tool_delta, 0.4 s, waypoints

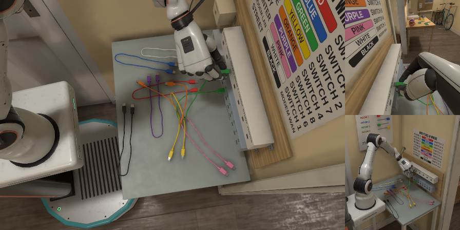R 152 677 382, 63 78 0, -5 4 -100, 0, tips 21 52 176, 22 82 178, 10 64 91, -15 61 81, -31 59 73. Camera 920, -1 95 32, 100 1 0

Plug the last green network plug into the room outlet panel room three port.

R507497508500500500501t505528489i505471488m500500498r500500500l500500500
